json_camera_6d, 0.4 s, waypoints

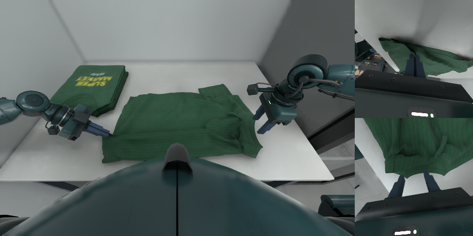R 290 21 469, -3 61 79, 8 -79 61, 50. L -273 58 500, 65 47 60, 1 -80 61, 3. Base. Head 0 52. Camera 1279, 0 -62 -79
{"right": {"position": [0.290, 0.021, 0.469], "rotation": [-0.996, -0.085, 0.025, 0.083, -0.789, 0.609], "gripper": 0.050}, "left": {"position": [-0.273, 0.058, 0.500], "rotation": [-0.763, 0.384, 0.520, 0.013, -0.795, 0.606], "gripper": 0.003}, "base": [0.000, 0.000, 0.000], "head": [-0.001, 0.908]}

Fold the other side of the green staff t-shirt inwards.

{"right": {"position": [0.298, 0.077, 0.438], "rotation": [-1.000, -0.015, 0.014, 0.020, -0.787, 0.617], "gripper": 0.050}, "left": {"position": [-0.273, 0.058, 0.500], "rotation": [-0.764, 0.383, 0.519, 0.013, -0.795, 0.606], "gripper": 0.000}, "base": [0.000, 0.000, 0.000], "head": [-0.001, 0.907]}
